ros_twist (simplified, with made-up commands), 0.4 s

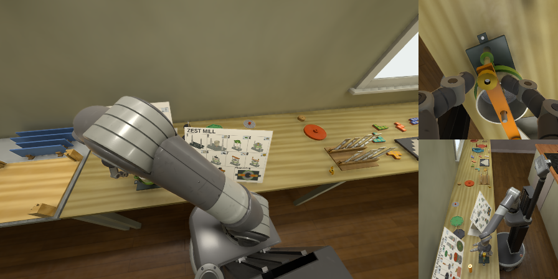R 442 439 178, 1 -1 -100, 84 -54 1, 35, tips 0 -30 176, 30 117 164, 0 28 178, -30 119 162. Base. Head -16 52. Camera 12 136 825, 60 -17 -78, -28 -96 0

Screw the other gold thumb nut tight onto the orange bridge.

twist: {linear: {x: 0.000, y: 0.002, z: -0.001}, angular: {x: 0.00, y: 0.01, z: 2.03}}
gripper: {position: 0.035}
thumb: {thumb_x: 0.000, thumb_y: 0.000, thumb_z: 0.000}
index: {index_x: 0.000, index_y: 0.008, index_z: -0.005}
middle: {middle_x: 0.000, middle_y: 0.000, middle_z: 0.000}
ring: {ring_x: 0.000, ring_y: 0.002, ring_z: -0.002}
cmd_vel: {linear: {x: 0.000, y: 0.000}, angular: {z: 0.000}}
head: {pan: 0.00, tilt: 0.00}
